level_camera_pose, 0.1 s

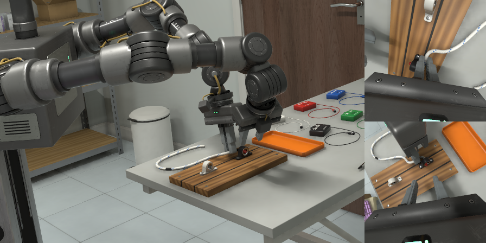R 121 521 1464, -16 81 56, 94 -6 35, 37. L 70 576 1544, 9 97 -20, -67 21 71, 7. Camera 620, -3 30 95, 99 10 0
R530630616484581556594494535037 L517644636509597480433521571007

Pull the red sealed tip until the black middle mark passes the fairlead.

R530632618483583553591492541037 L518644636510597476445525580000
